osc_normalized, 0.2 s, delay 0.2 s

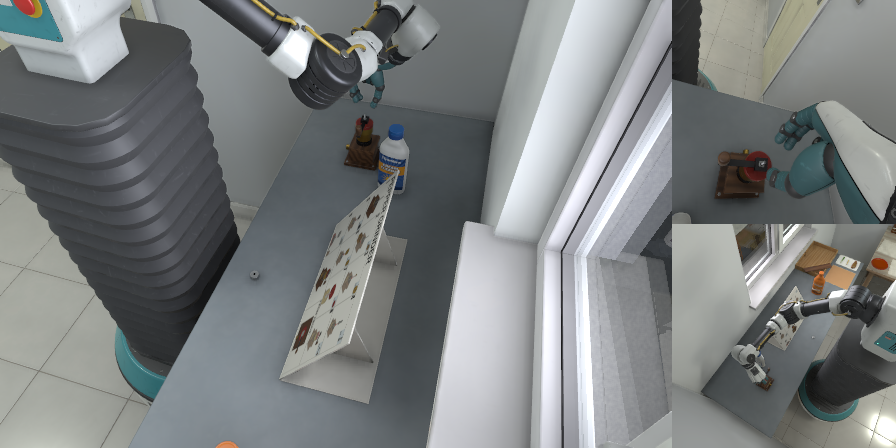R 354 -422 181, -9 2 -100, 33 94 -1, 31, tips 15 24 125, 23 70 126, 7 70 125, -10 40 66, -22 39 59. Base. Camera -620 -699 873, 62 23 -75, 33 -94 -2

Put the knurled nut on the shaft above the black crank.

[0.001, 0.001, 0.003, 0.001, 0.001, -0.102, 0.36, 0.000, 0.000, 0.000, 0.000, 0.000, 0.000, 0.000, 0.000, 0.000, 0.000, 0.000, 0.000, 0.000, 0.000, 0.000, 0.000, 0.000, 0.000]
